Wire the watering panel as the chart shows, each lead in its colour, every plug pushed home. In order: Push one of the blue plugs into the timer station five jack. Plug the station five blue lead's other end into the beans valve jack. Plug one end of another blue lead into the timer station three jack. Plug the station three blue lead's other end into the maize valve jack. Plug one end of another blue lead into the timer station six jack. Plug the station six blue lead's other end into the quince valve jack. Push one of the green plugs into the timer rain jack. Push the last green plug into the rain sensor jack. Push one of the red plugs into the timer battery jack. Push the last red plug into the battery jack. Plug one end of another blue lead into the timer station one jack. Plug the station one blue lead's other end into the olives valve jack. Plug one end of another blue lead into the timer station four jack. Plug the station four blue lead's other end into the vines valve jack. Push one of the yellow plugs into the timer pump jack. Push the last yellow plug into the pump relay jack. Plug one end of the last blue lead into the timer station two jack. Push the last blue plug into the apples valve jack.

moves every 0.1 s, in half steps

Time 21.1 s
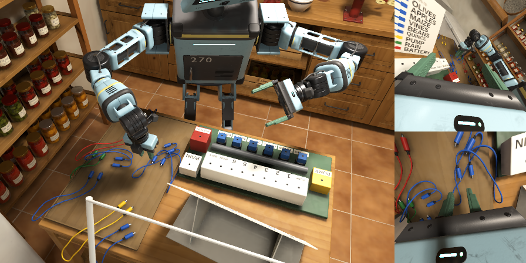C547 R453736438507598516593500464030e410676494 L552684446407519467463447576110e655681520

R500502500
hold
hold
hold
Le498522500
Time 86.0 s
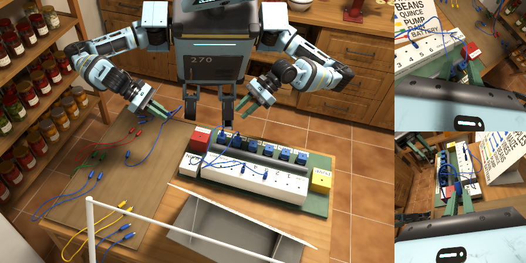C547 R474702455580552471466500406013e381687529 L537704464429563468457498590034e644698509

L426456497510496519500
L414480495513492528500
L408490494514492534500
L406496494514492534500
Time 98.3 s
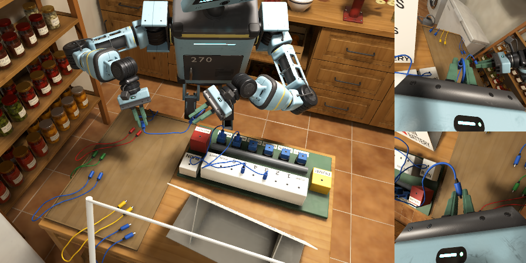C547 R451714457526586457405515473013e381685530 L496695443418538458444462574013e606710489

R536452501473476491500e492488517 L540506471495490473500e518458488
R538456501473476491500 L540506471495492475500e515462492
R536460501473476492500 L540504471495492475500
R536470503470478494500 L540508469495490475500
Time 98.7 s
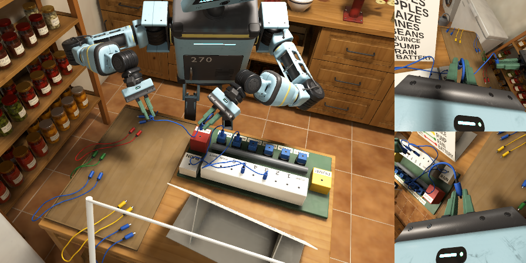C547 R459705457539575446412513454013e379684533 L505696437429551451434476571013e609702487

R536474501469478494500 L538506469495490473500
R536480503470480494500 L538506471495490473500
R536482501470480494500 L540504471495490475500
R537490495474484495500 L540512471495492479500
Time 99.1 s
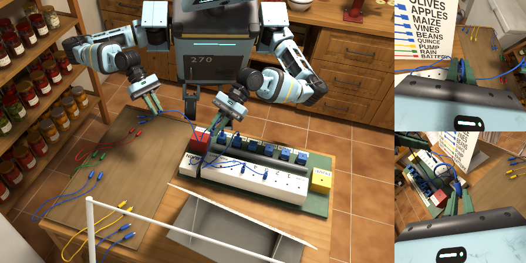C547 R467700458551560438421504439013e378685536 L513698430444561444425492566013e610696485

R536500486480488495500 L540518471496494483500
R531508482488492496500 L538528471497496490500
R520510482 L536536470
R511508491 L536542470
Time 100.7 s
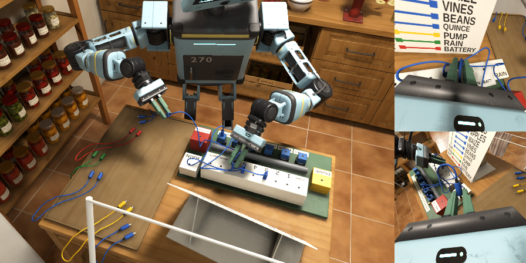C547 R474701454556552436425500434013e380688531 L531724417451564441423500564013e619706493

L500516516
L500518518
L500516514
L499516506
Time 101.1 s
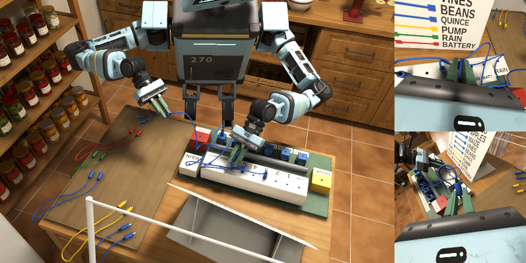C547 R474701454556552436425500434013e380688531 L531727421451564441423500564013e621708494

L500516502e502500500
L500518500
L500514500
L502514500
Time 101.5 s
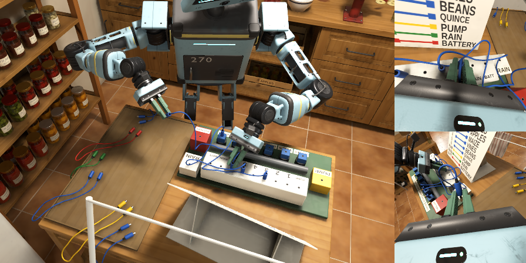C547 R474701454556552436425500434013e380688531 L530729421450563440423500564013e621709495

hold
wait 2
L502512500
L502516500
L502520500
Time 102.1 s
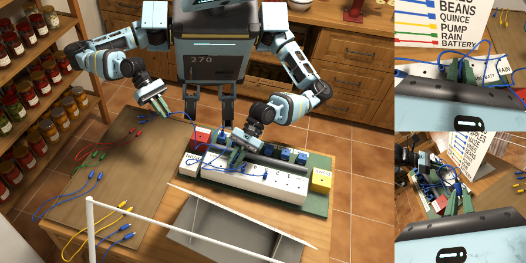C547 R474701454556552436425500434013e380688531 L530730421450563440423500564013e621709495

L502524500
L502524500
L502524500
hold
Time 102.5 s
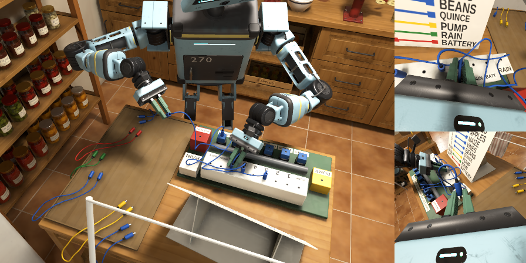C547 R474701454556552436425500434013e380688531 L530731421450562440423500564013e621710495

hold
L502510500
L502506500504498497510
L502504500
L500498500
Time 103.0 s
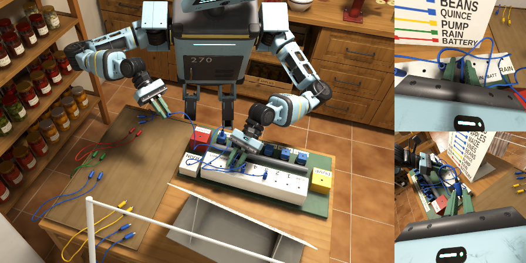C547 R474701454556552436425500434013e380688531 L531732421451564441423500564023e621710495

hold
L500498502
L505490507
L512476516
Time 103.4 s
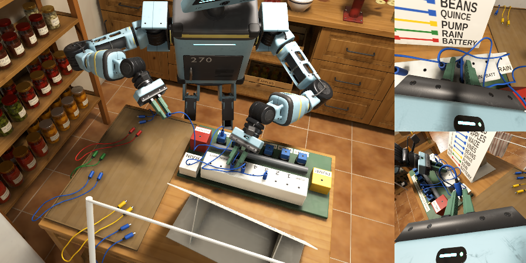C547 R474701454556552436425500434013e380688531 L531730422451564441423500564023e621709495

L519456527
L520438533
L504420531
L487410527500502500511
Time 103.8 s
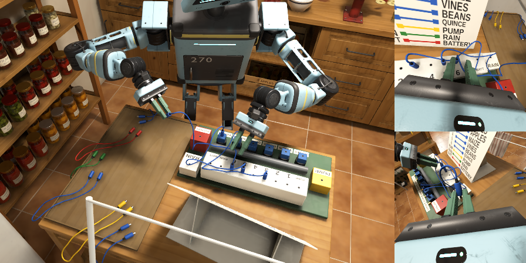C547 R474701454556552436425500434013e380688531 L533715428451564441423500564025e626704495

L469410520502504502500e483454474
L461422519503506506500
L453448522506514513500
L446474527510520517500
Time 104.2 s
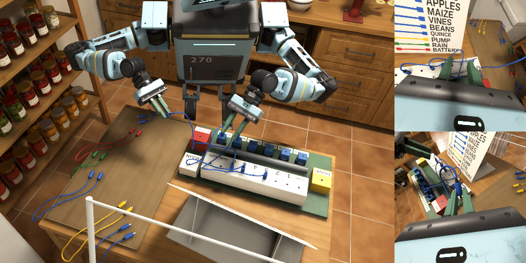C547 R474701454556552436425500434013e380688531 L525701433443563447428493569034e621697491

L444490529511524522500
L442494529513524524500
L442498531513526524500
L442496531513526526500
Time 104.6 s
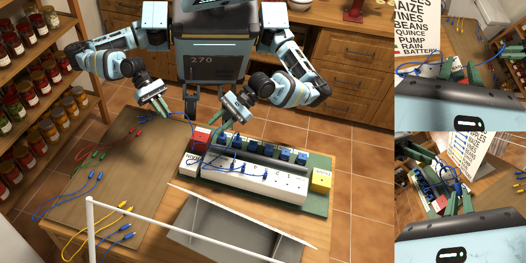C547 R474701454556552436425500434013e380688531 L512700439425555465445475579034e617701490

L444496531513526526500
L444496531513526526500
L444496531513526526500
L444496531513526524500
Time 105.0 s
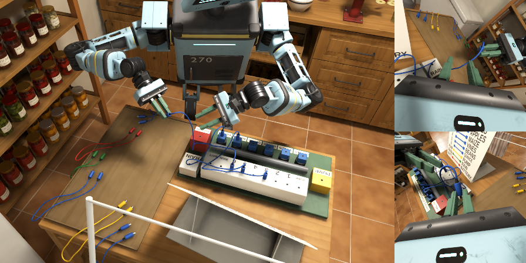C547 R474701454556552436425500434013e380688531 L500699446410542486467458584034e610708489

L446494531513526524500
L448494532513526524500
L452494530513522524500
L456496527511520522500
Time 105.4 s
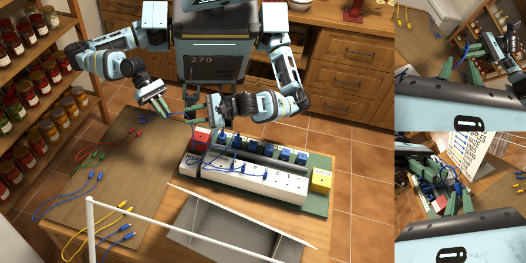C547 R474701454556552436425500434013e380688531 L489698453404526506490446584034e600715489

L471498519506514515500
L485498508503508506500
L494500503
hold
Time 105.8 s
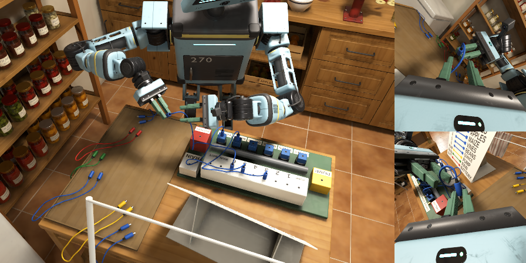C547 R474701454556552436425500434013e380688531 L485698454403522512497444583034e595718490

hold
L500500500500500502500
hold
hold
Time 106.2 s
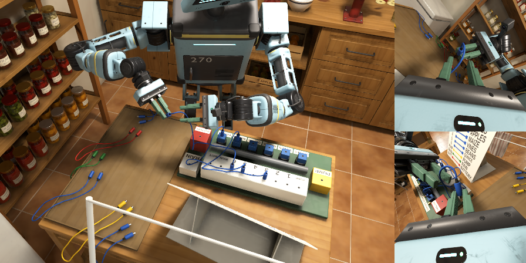C547 R474701454556552436425500434013e380688531 L485698454403521512498444583034e595718490

L490498499
L476496495
L459494493
L451494492
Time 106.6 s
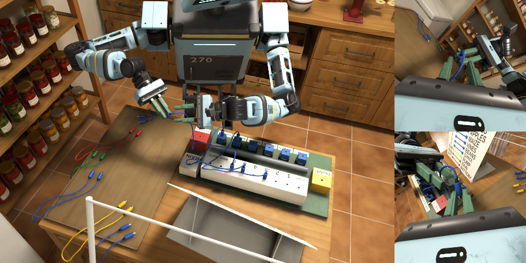C547 R474701454556552436425500434013e380688531 L479697453403521512498444583034e590717489

L456498494
L470502498
L484504502
hold
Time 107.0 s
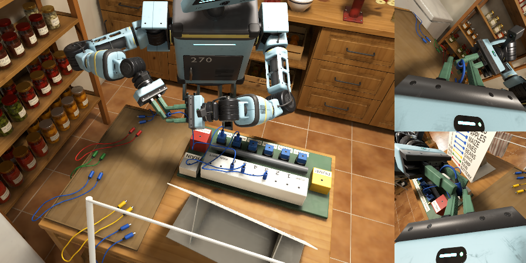C547 R474701454556552436425500434013e380688531 L473697453403521512498444583034e584716488

hold
L500500500500500500466
hold
hold
hold
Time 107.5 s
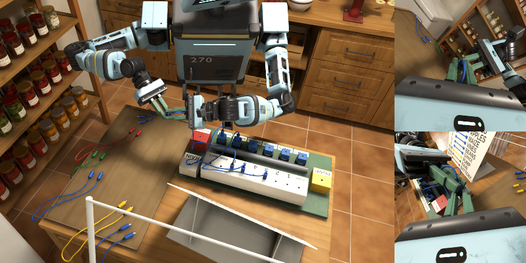C547 R474701454556552436425500434013e380688531 L473697453403521512498444583013e584716488

hold
hold
R500500500500500502516
hold
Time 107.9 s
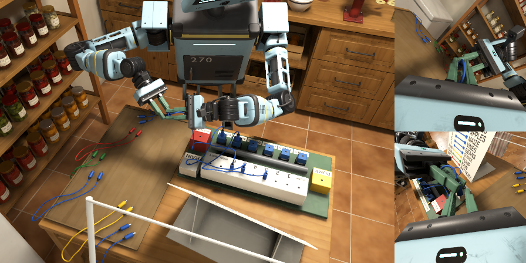C547 R474701454556553436425500434028e380688531 L473697453403521512498444583013e584716488

hold
hold
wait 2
R489496511 L506494497
R477492523 L517488492500500498500
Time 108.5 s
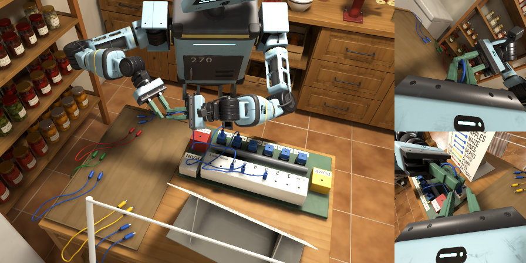C547 R472701455556553436425499434029e380688532 L474696452403521512498444583013e585715487

R462492531506504499500 L537486491497498494500
R450496530514510500500 L558488489491494489500
R445504519522516501500 L575496494484492484500
R447512505528518502500 L589506497481490477500
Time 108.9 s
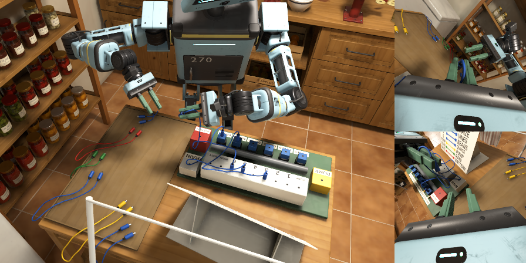C547 R461701461550560438419507441029e376683543 L488695451405531505489452587013e595712487

R448518499530520502500 L595512498479488475500
R448520497530522502500 L597512500477488473500
R446524499530524504500 L596512502477488473500
R446526499528524504500 L597510500477488473500
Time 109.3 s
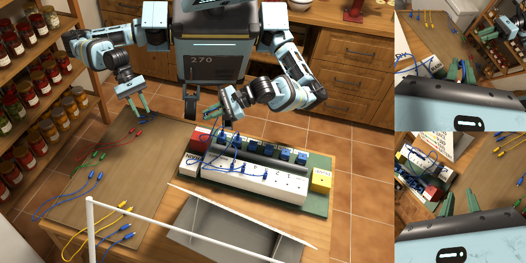C547 R451705460541572445412516456029e376682544 L506697451412547491474468591013e614706490

R446528499528524506500 L599512501477488473500
R446528499528526506500 L599512501477488473500
R448530499526528505500e501496496 L597514498479488475500
R448534499524528505500 L595520500481490477500
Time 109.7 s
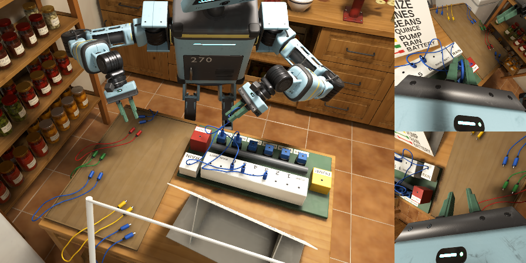C547 R438712460527585454404520480029e376681543 L530700451426561472460493591013e630701497

R446538499523528507500 L589538501486492482500
R446540499523528509500 L581556500493496489500
R446540499523528509500 L575568499
R448542499521530509500 L566572500
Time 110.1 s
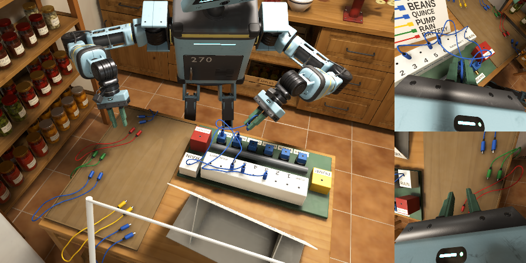C547 R427720460514593466401516504029e376682542 L548712451431564468458500591013e643702510

R448546499521530509500 L550574500
R446548499519530510500 L532570500e525512540
R446550499519530512500 L516556498500498500500
R448548499517530512500 L504538499
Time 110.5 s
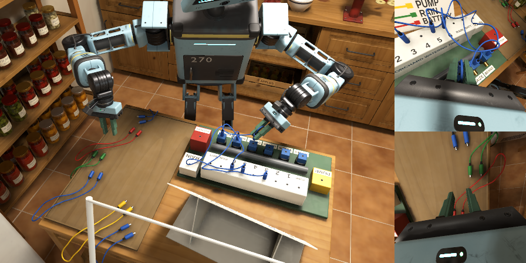C547 R415731460499598478404506528029e377685539 L554726451431564467457500590013e649705519

R458538501513524510500 L500520500
R469528502509516507500 L500506500
R484514502505510505500
R494506499
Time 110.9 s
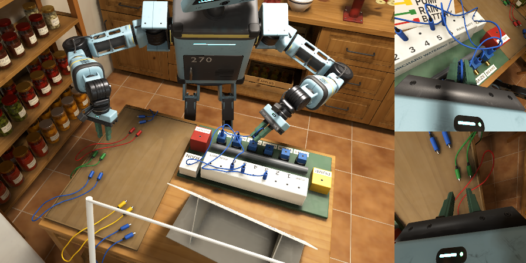C547 R409736460493598484408500539029e378687537 L554727451431564467457500590013e649706519

R500500498500500500500
R500500500
hold
hold
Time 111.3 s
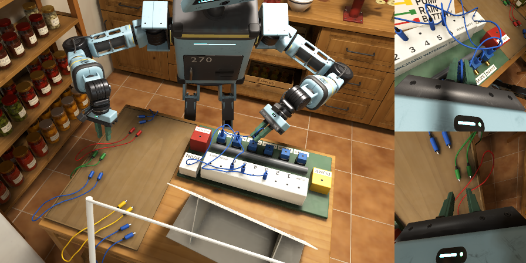C547 R409736460493598484408500538029e378687537 L554727451431564467457500590013e649706519

R497514494 L501504506
R494530485 L505508511
R491552477e506510485 L506512515
R489566472 L506512517
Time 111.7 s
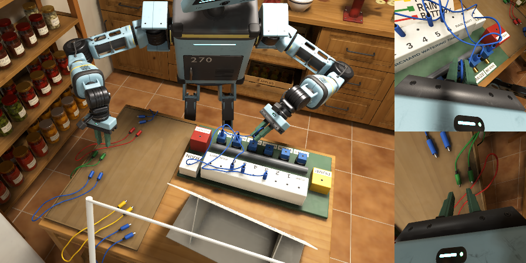C547 R408744457493599484408500538029e379688535 L554729454431564467457500590013e650706521

R491564477 L505514511
R494550487 L501514504
R497534494 L500518502
R498522500500498500471 L500518500
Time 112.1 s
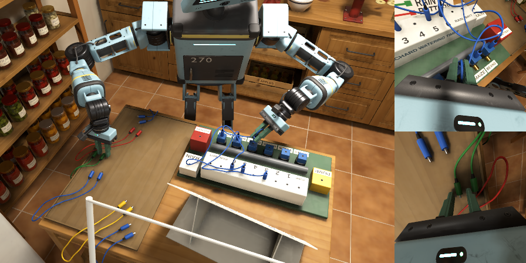C547 R407754454493599484408500538027e380692533 L555732455431564467457500590013e651707523

R500512500 L500514500
L500510500
hold
hold
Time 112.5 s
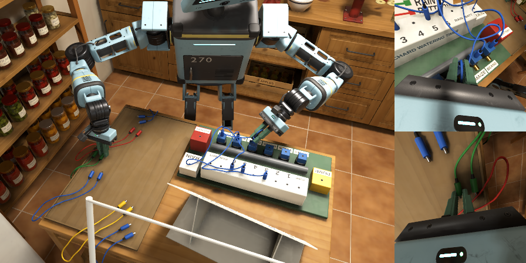C547 R406754454493599484407499538013e380692533 L555733455430563467457500590013e651707523

hold
hold
hold
R502490500 L502510498
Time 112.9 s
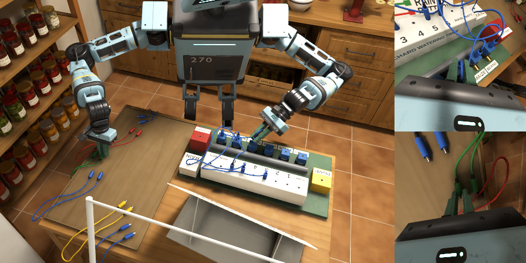C547 R406754454493599484407499538013e380692533 L555733455430563467457500590013e651707523

R502474500 L502516500
R500452498 L502520500
R500444498 L502522500
R500458500 L502522500
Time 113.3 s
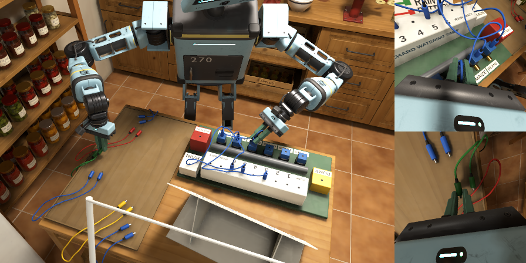C547 R407745454493599484407500538013e380690533 L555735455430563466457500590013e651708524

R500478500 L502520500
R500492498
hold
hold
hold
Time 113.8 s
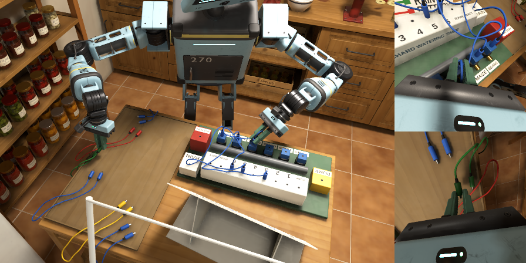C547 R406743454493599484407500538013e380689533 L555735455430563466457500590013e651708524

R510490499496496499500 L502510500
R522476501492490497500 L502506500502500496510
R536458501489482493500 L502504500
R548444502487474490500 L502502502
